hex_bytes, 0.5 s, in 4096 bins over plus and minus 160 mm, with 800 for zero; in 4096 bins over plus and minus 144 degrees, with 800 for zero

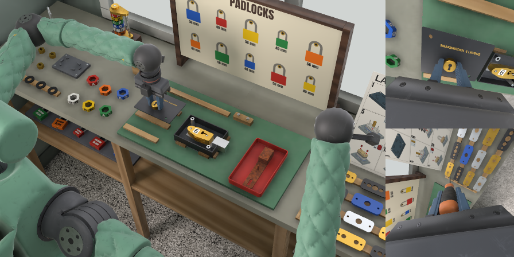R 310 1080 814, 24 90 36, 5 36 -93, 29. L -204 1280 1194, 0 100 0, 84 0 -54, 29. Camera 1361, -5 76 64, 100 6 0

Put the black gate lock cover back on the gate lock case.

8057F980D800800800FDF77FD687F38018027F9FFF
